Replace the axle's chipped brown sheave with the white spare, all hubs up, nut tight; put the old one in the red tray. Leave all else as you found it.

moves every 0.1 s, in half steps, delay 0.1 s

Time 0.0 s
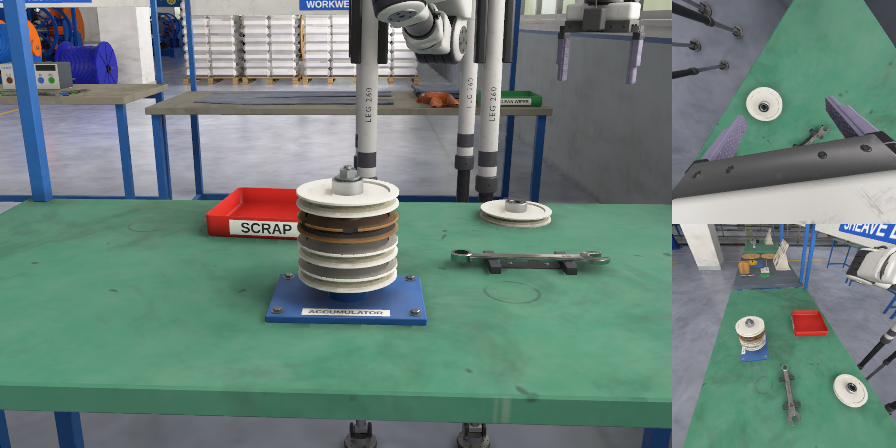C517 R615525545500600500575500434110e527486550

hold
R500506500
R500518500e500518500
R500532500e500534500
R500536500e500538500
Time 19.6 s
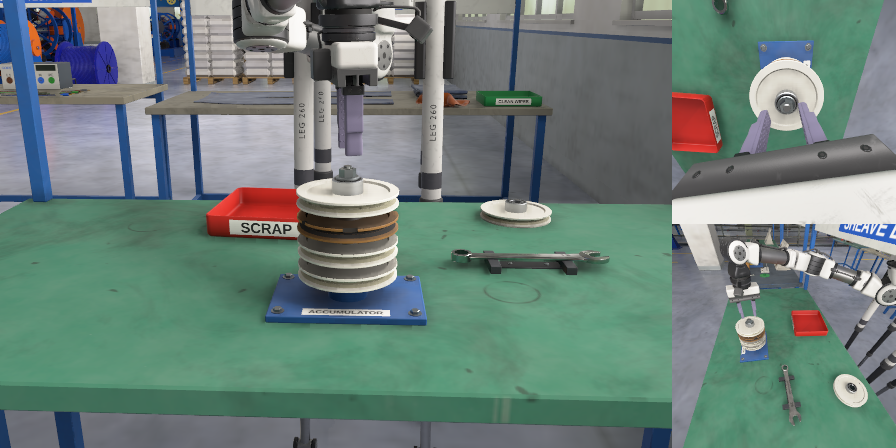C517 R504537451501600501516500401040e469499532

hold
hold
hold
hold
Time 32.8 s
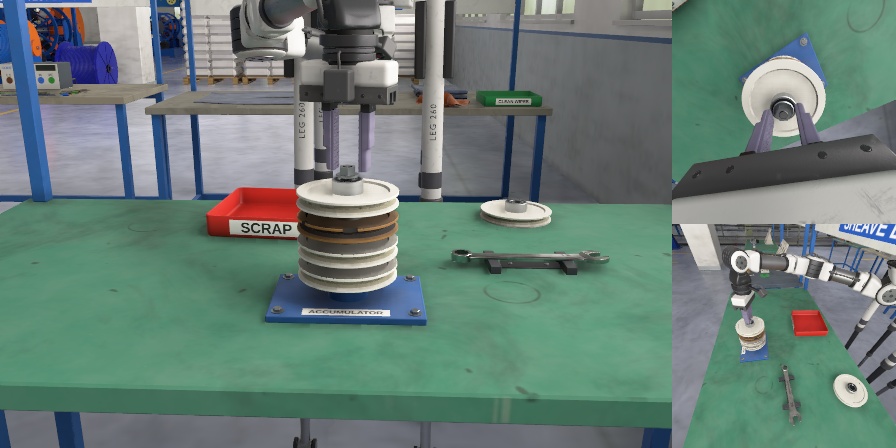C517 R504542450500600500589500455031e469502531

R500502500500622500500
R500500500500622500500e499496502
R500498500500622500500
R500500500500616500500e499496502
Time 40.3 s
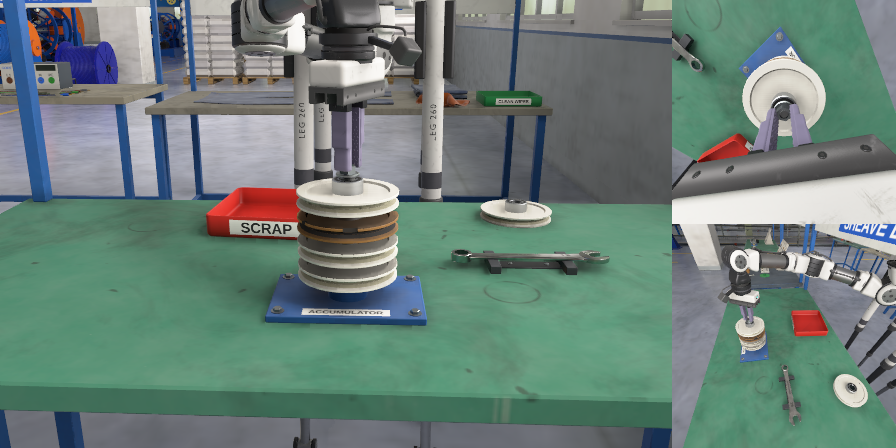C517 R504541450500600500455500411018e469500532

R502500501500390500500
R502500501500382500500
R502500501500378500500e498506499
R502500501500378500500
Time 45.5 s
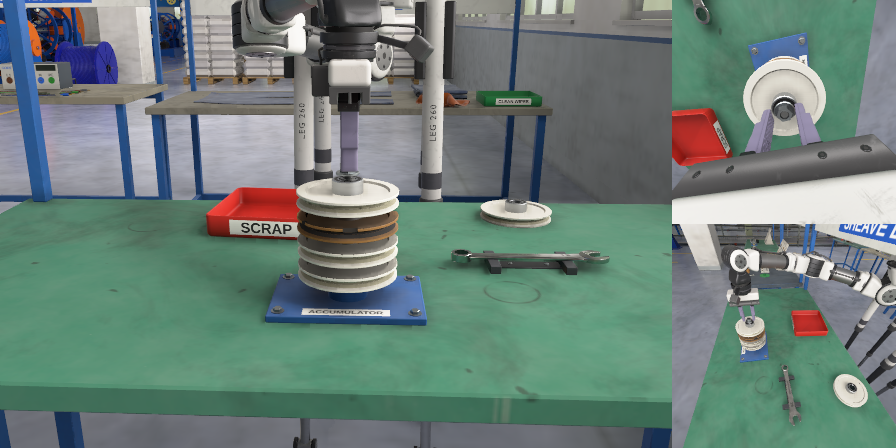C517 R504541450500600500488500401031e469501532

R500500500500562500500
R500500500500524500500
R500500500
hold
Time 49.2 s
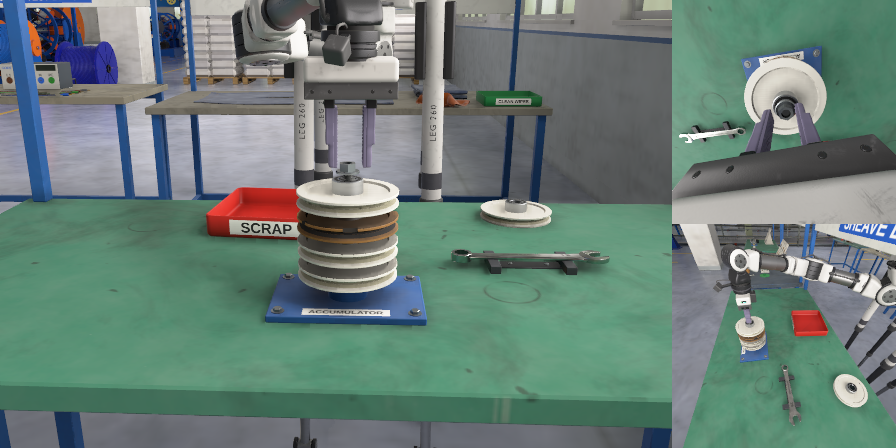C517 R505541450499600500400499497031e470504531

R500500500498542499500e496492502
R500500500500582500500
R500500500500608500500
R500502500500618500500e500498500
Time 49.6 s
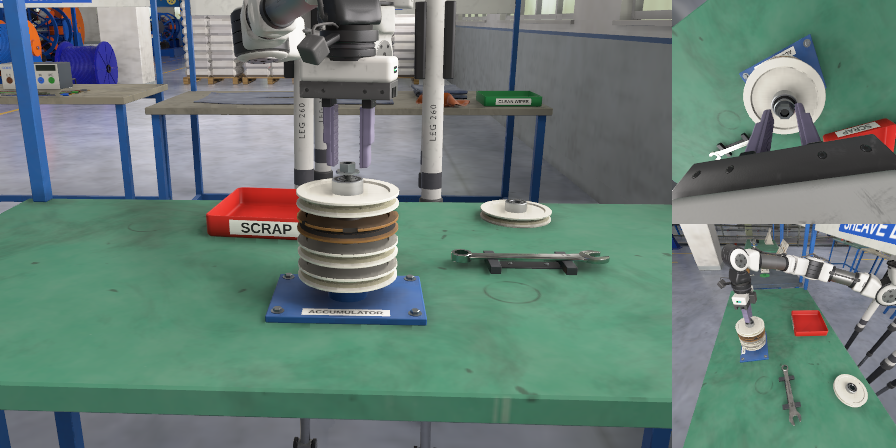C517 R504541451500600500407500537031e469503531

R500500500500622500500
R500498500500622500500e500494500
R500500500500622500500
R500500500500622500500e500496500
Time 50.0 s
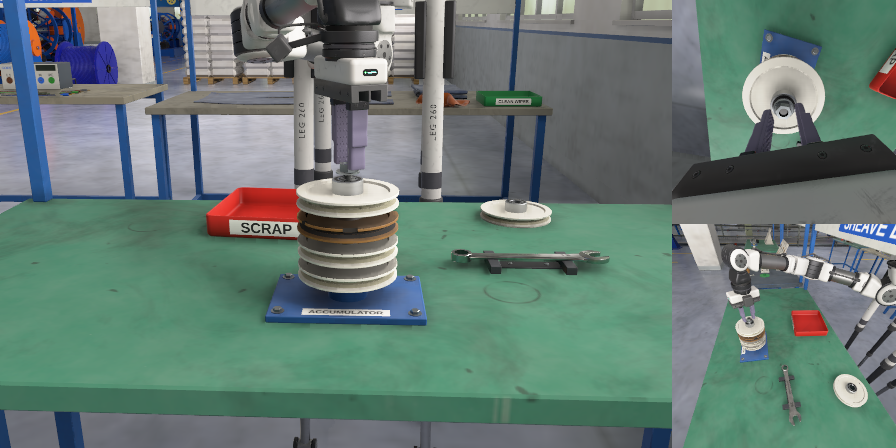C517 R504541450500600500469500595031e469503531

R500502500500622500500
R500500500500622500500e500496500
R500500500500622500500
R500500500500622500500e499496502
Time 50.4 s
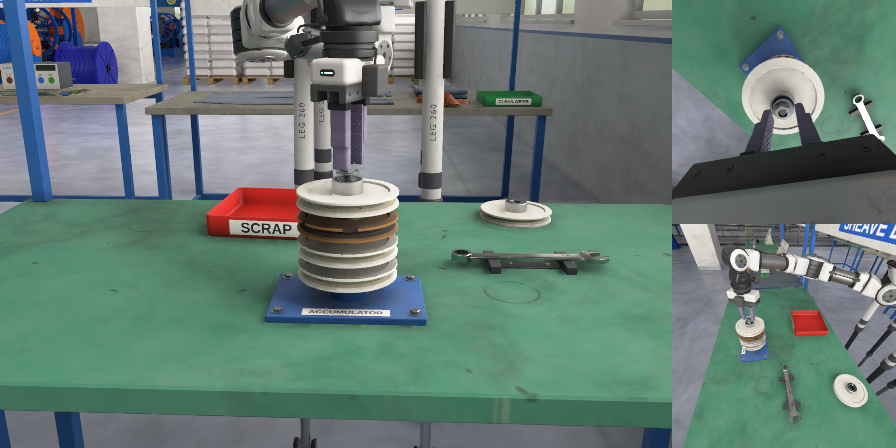C517 R504541450500600500555500583031e469503531

R500500500500622500500
R500500500500622500500e500498500
R500500500500622500500
R500500500500622500500e499496502
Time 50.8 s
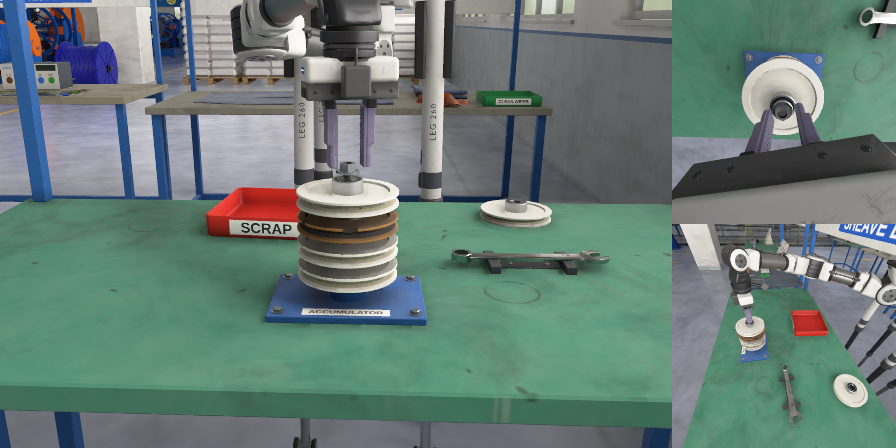C517 R504541450500600500600500510031e469502531

R500500500500622500500
R500500500500622500500e501490503
R500500500500624500500
R498498499498624499500
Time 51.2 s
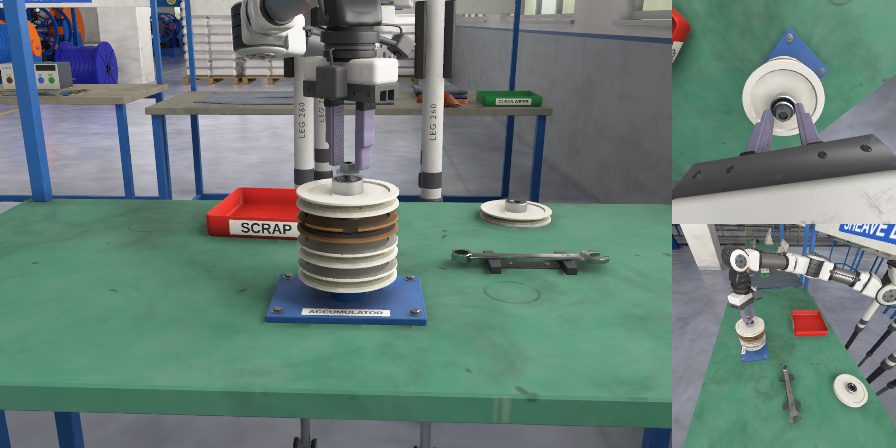C517 R504541450500600500570500428031e469502531

R500498500498622499500e497496501
R500500500500620500500
R500500500500614500500e502490501
R500502500500602500469
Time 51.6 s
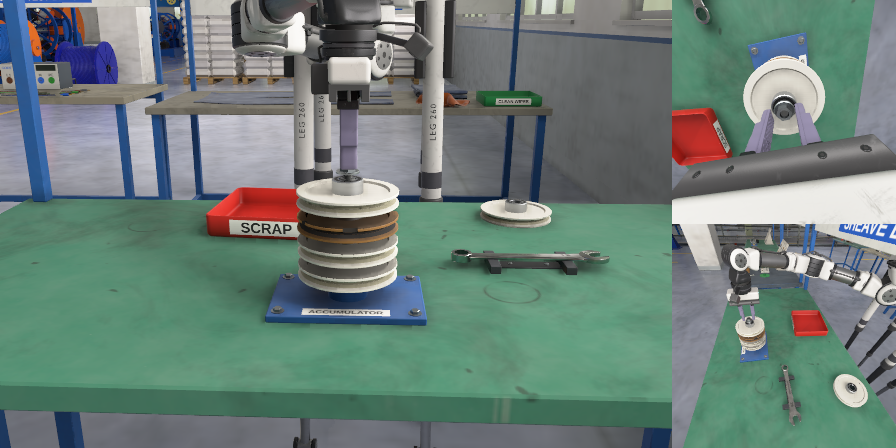C517 R504541450500600500489500401031e469501532

R500500500500564500500
hold
R500500500500504500500
hold
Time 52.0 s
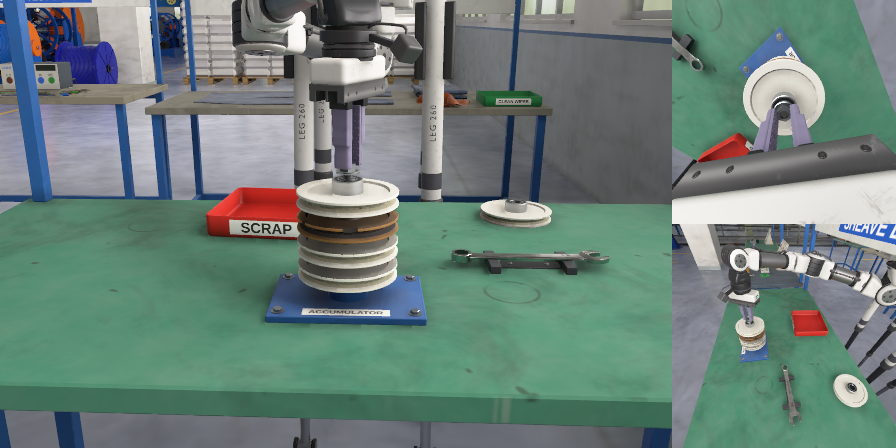C517 R504541450500600500452500412018e469500532

hold
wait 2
R501500503500452500500
R501500503500406500500e497500501
R501500503500384500500
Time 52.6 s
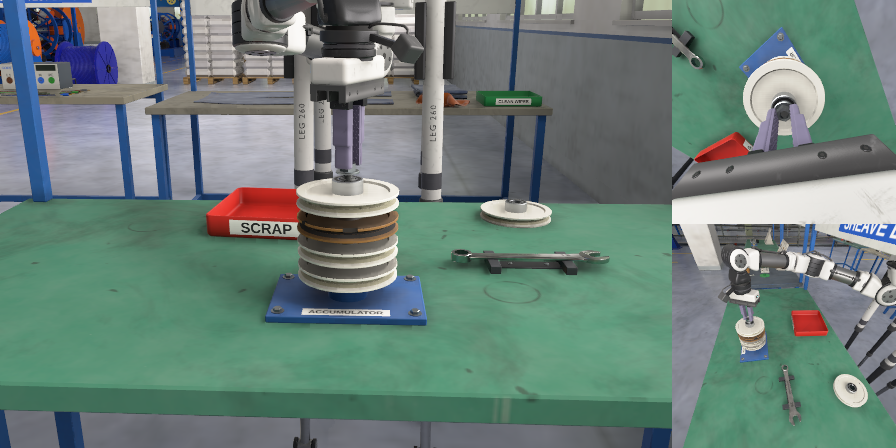C517 R504541450500600500463499407018e469501532

R500500500500378500500
R500500500500376500500e501502498
R500500500500378500500
R500500500500378500500
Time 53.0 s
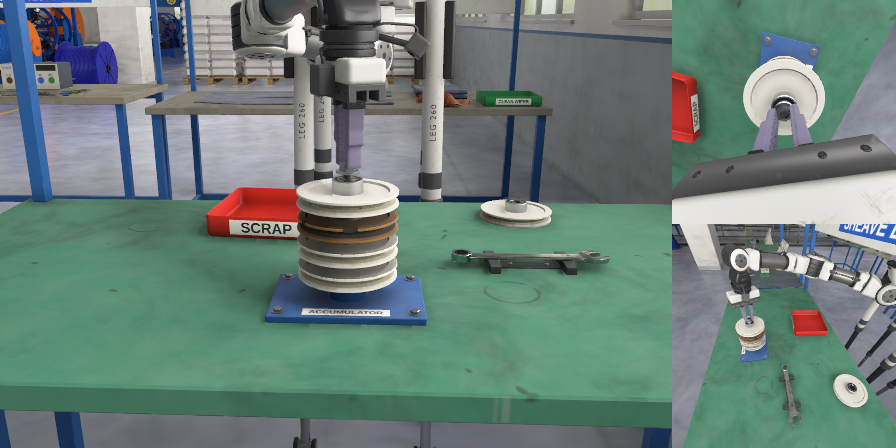C517 R504541450500600500547500412018e469501532

R501500498500378500500e501504498
R501500498500378500500
R501500498500378500500e500502500
R501500498500378500500
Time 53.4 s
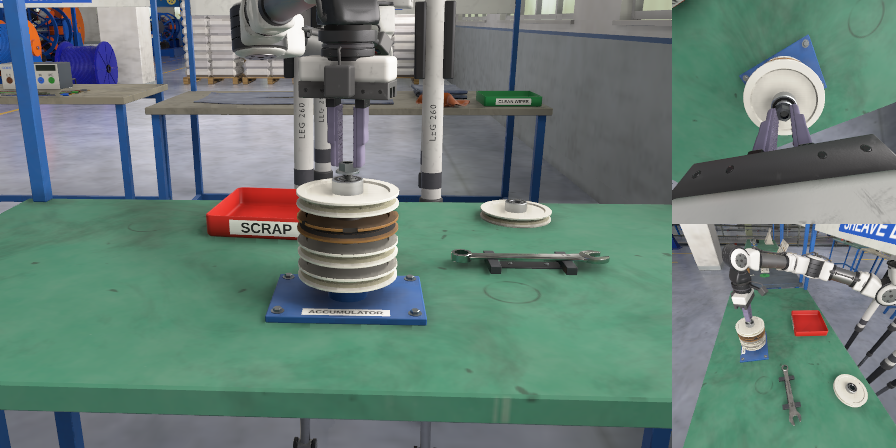C517 R504541451500600500598500481018e469502532

R504500498500376500500e503500499
R504500498500376500500
R504500498500378500500
R504500498500378500500e503500499
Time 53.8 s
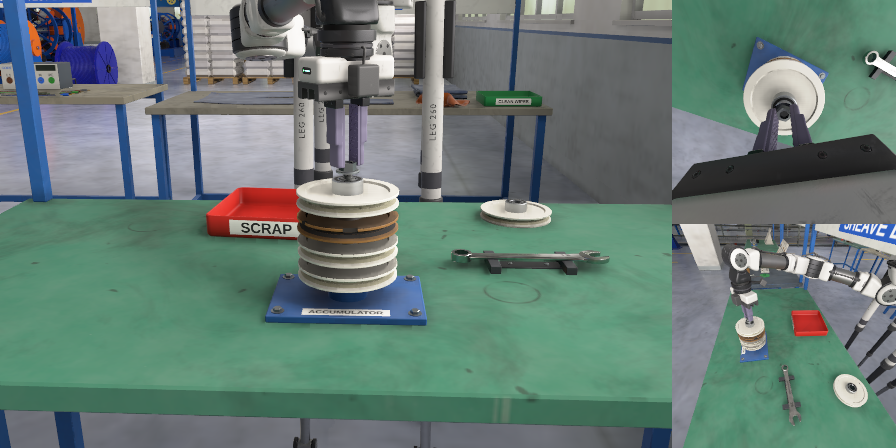C517 R504540451500600500576500565018e469503531

R506500499500378500500
R506500499501378498500
R504500500501376498500e501500498
R506500501501376498500
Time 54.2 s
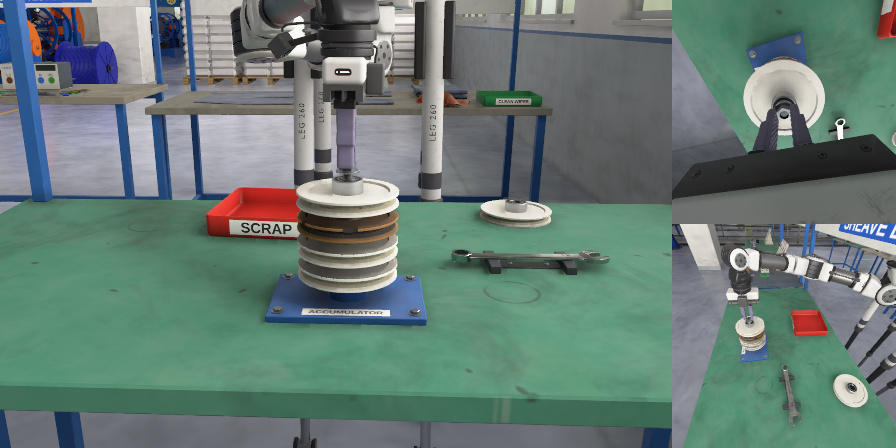C517 R504540450500600500498500600018e469503531

R506500501501378498500
R506500501501378498500e503500499
R505500503501378498500
R505500503501380498500
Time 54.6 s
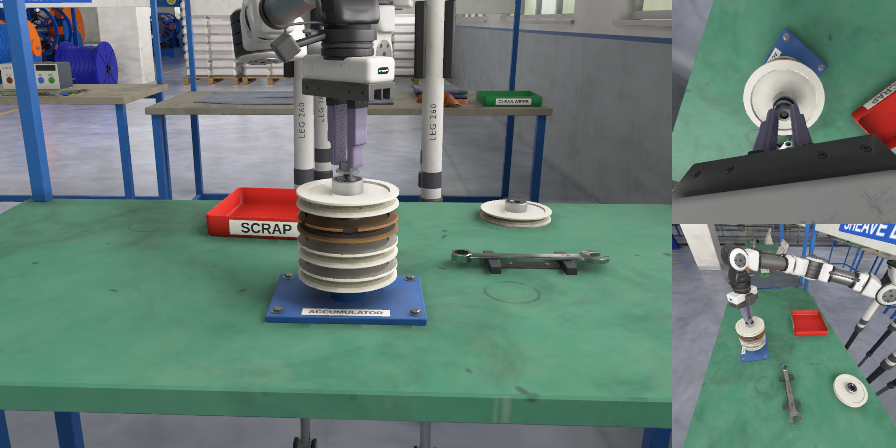C517 R504540450500600500421500561018e469503531

R505500503501390498500e500500500
R505496503501432498500
R502494504500474500500
R502494504
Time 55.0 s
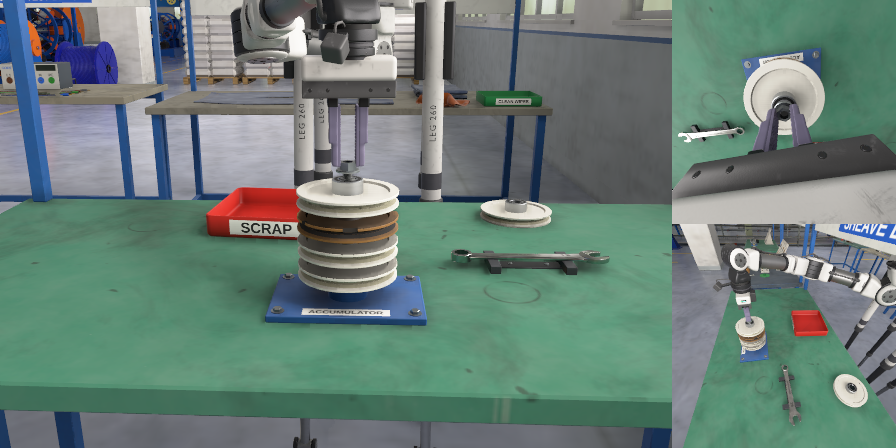C517 R504540450500600499400500493018e469503531

hold
hold
R503494502
R503486502
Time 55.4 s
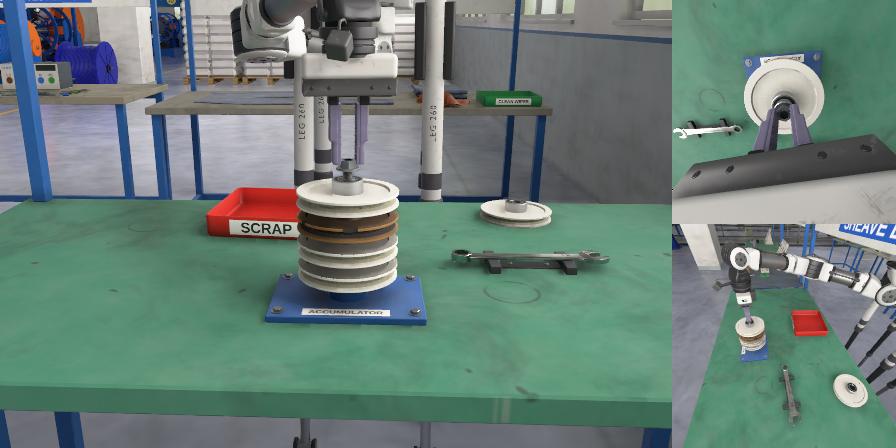C517 R504540450500600499400500491018e469503531

R502476504
R501468506503502499500
R503464514501508498500
R509460524500514500500e489466514
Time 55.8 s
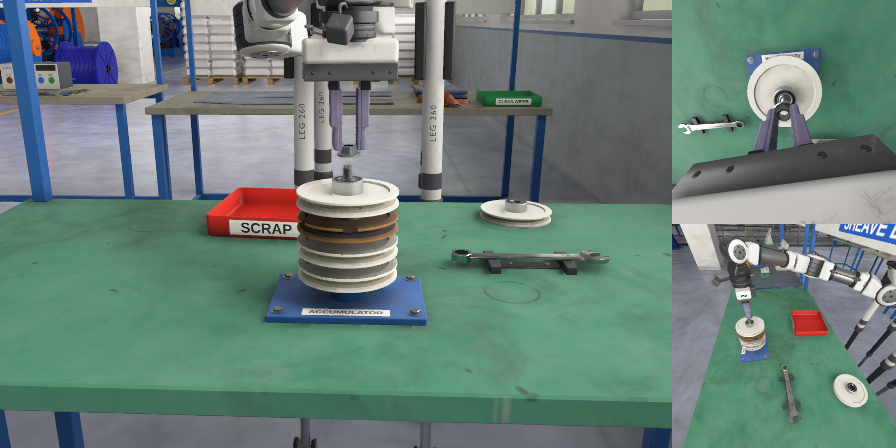C517 R505534451500600500400500492018e470501531

R516468547500524500500e469462528
R522484567500534500500e455476536
R527512582501548498500e445484544
R530538589501560498500e444484550
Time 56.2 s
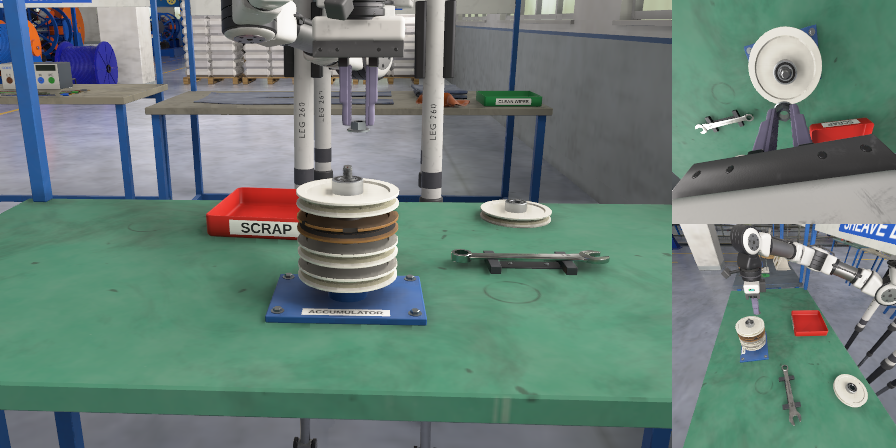C517 R508530462500600499401500512018e464495536

R531564587501570498500e449496544
R530582582501576498500e456512537
R527596571502578497500e465524526
R524604560502578497500e472544515
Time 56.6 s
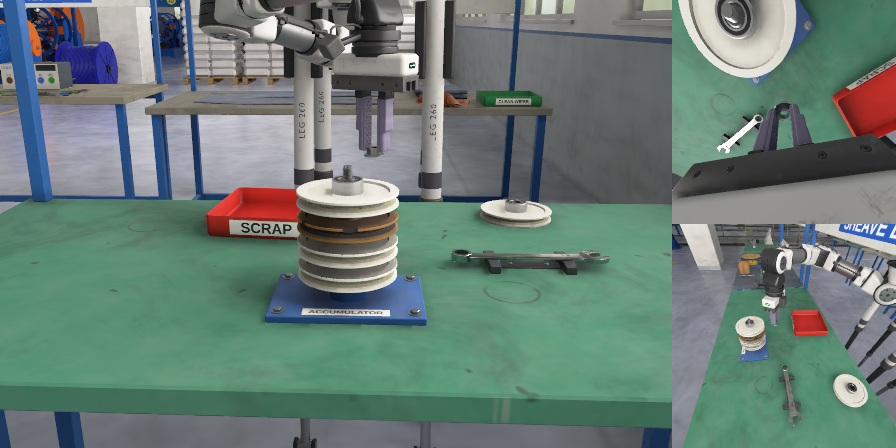C517 R514544480500600499420500560018e454494545

R519608549501572498500e479554508
R517608541501566498500e481554507
R513602532501554498500e488544504
R511592523500542500500
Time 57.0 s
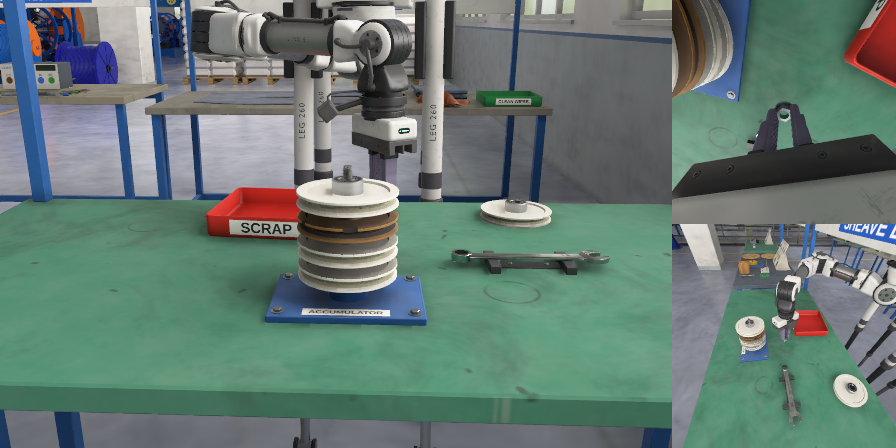C517 R518567490501600500459501591018e449504548

R508576517500528500500
R505558510500518500500
R502540504
R502526501500502500500
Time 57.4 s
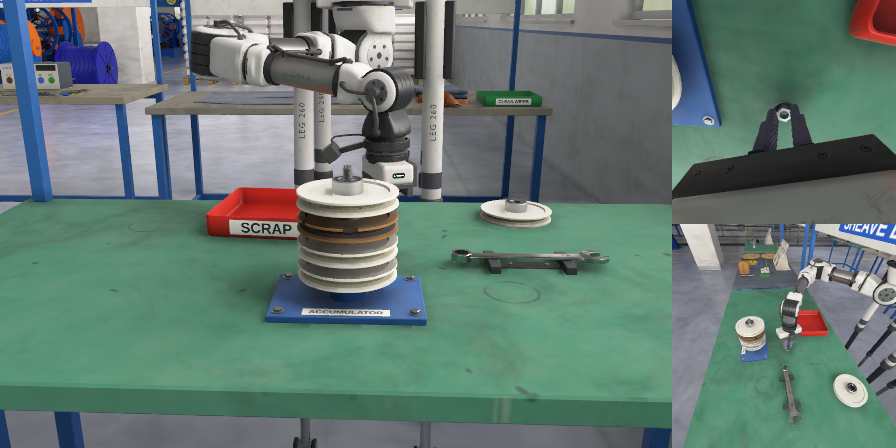C517 R520582493501600500477501597018e448512548

R500514500
R500508500
hold
hold
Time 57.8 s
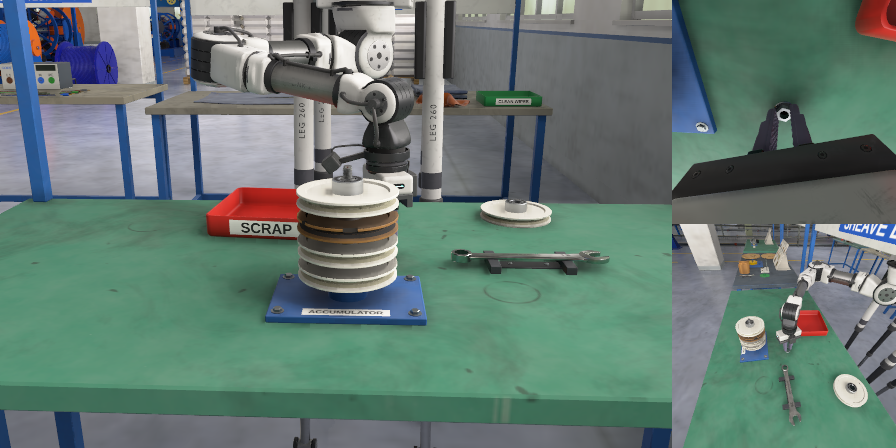C517 R520585493501600500477501597018e448514547

hold
R500500500500500500522
hold
hold
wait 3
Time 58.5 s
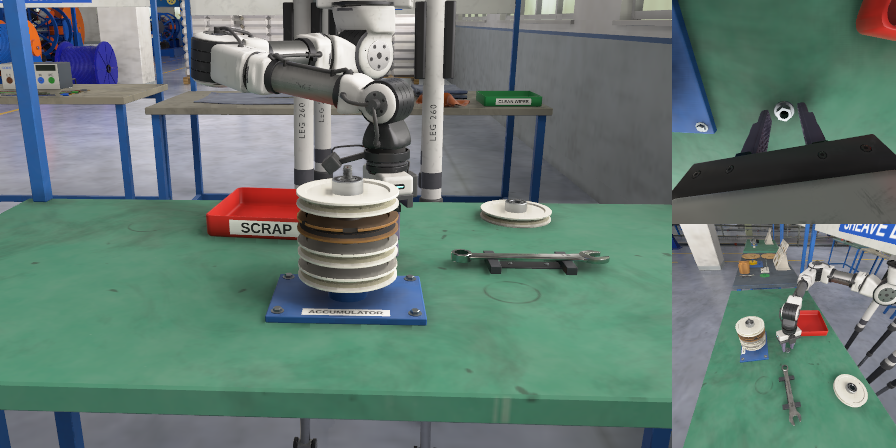C517 R520585493501600499477501597040e448514547

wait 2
R500490500
R500480500500500500525e499480502
R501462494499500502500
R504444486498498503500
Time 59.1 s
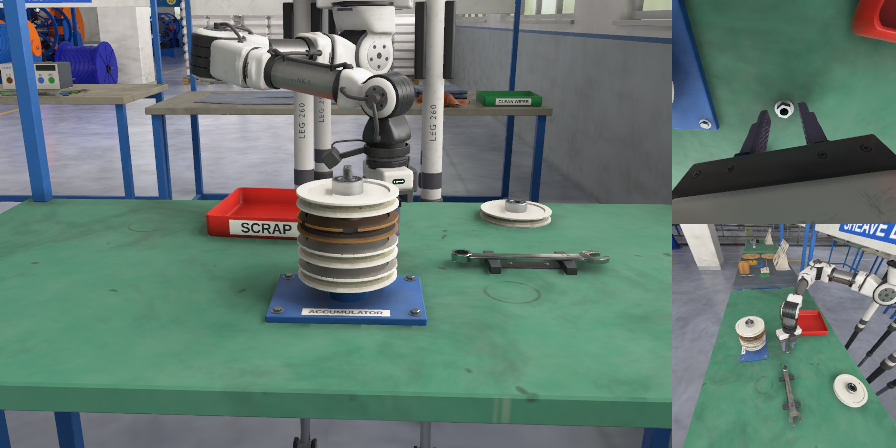C517 R520582493501600499477501597040e448513547

R509428470495494509500
R512418453492490514500e537448471
R514412436487486520500e550436465
R512410423484482526500e561432462
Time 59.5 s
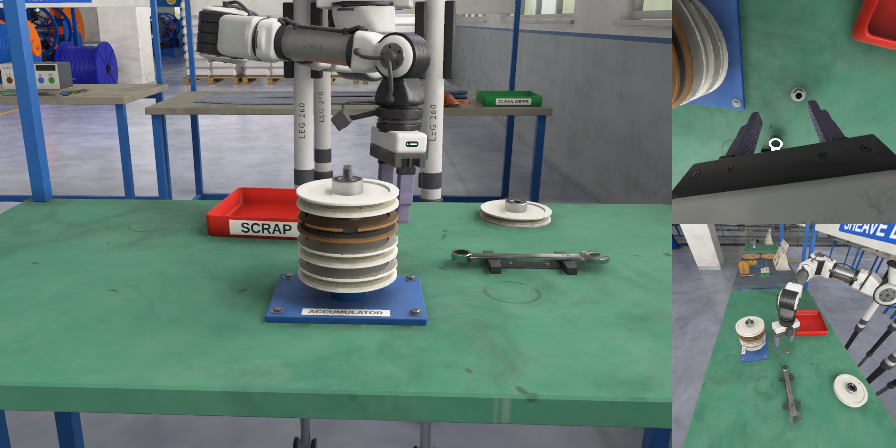C517 R522566485494600494472504596065e452504544

R506412417484480530500e566434465
R500412413483478532500e568440469
R483416412484478534500e560446478
R466420414485480536500e551454486
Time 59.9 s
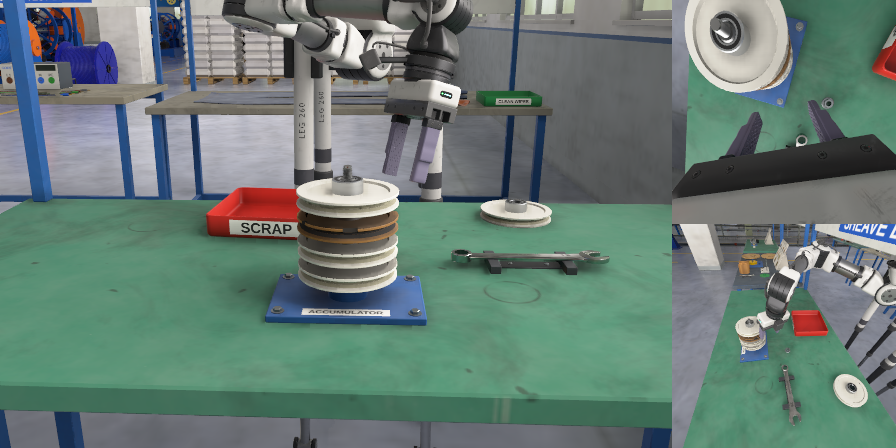C517 R523550470477596483458506591065e466490536

R448436424486482534500e531466496
R436456437488484530500e510488499
R431484455491488523500e486510503
R438508471492492516500e475520506
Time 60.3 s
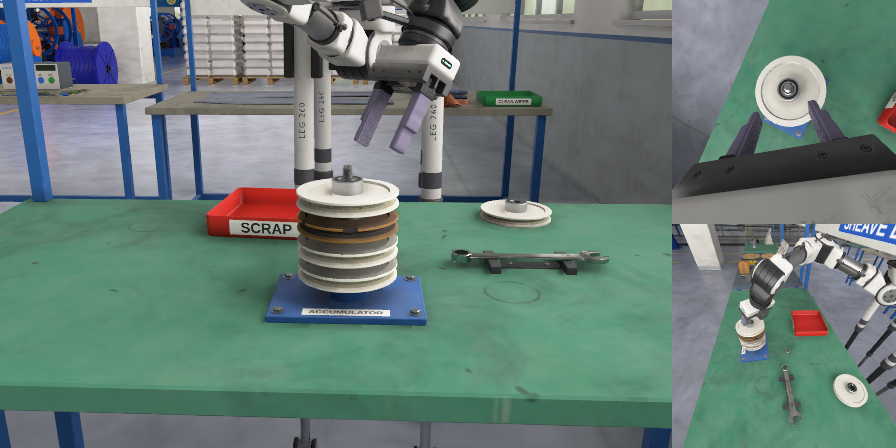C517 R512535453457584469444502583065e473484535

R456528484495494511500e478520505
R475540494e485518502
R491542499e491516499
R497534501
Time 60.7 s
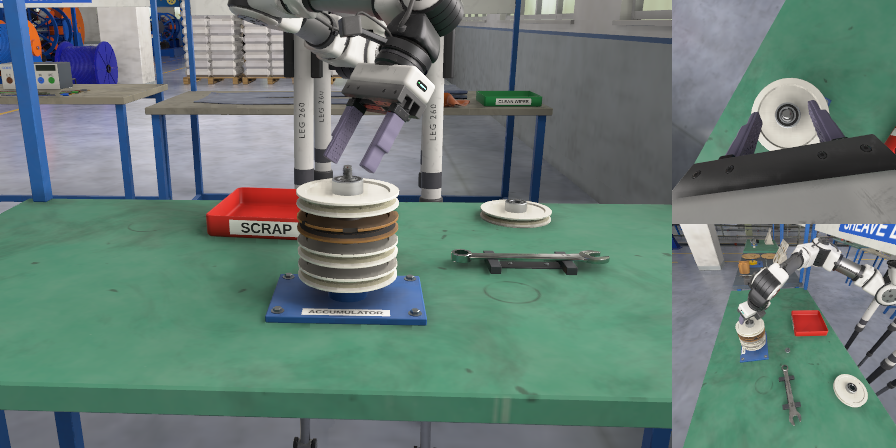C517 R503541450452581465441500581065e469488535

R500522500
R500514500500500500460
R500506500500500500460
R500502500500500500460
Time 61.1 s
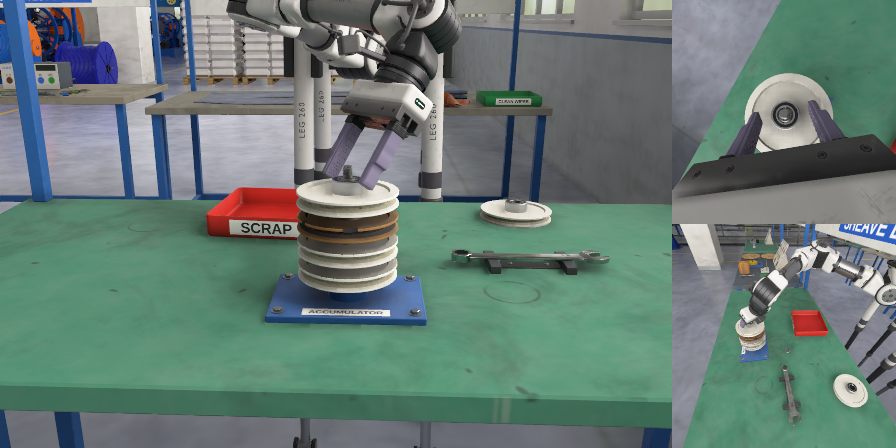C517 R503546450453581465441501581064e469490535

R500498500500500500460
R500498500500500500460
R503498499500500500490
R503498499498500499490
R503498499498500499490
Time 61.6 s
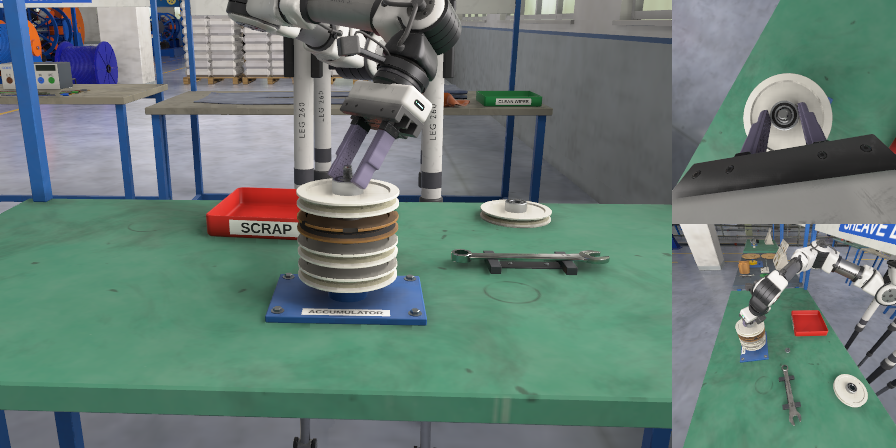C517 R503546450452581465441500581039e469490535

hold
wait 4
R503490499
R502480501
R502462501
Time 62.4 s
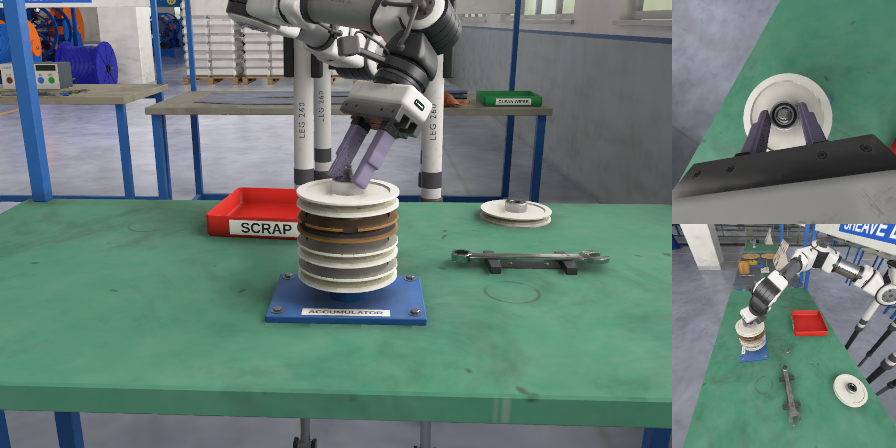C517 R503546450452581465442500581039e469490535

R502446501
R501432498
R500428493e512466507
R495434478500498500500e518472502
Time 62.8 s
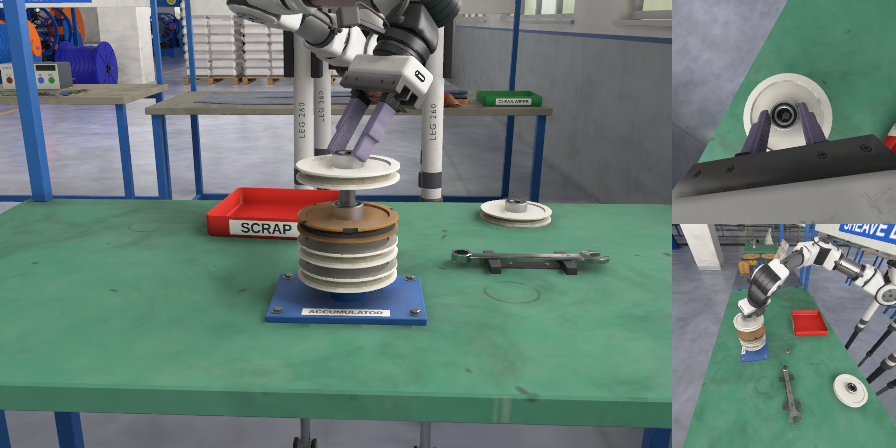C517 R503536450453581465441501581039e469486536

R487448459499496502500e522484495
R476472436499494502500e524506484
R465498420499490502500e526520476
R451524416500488500500e518532478
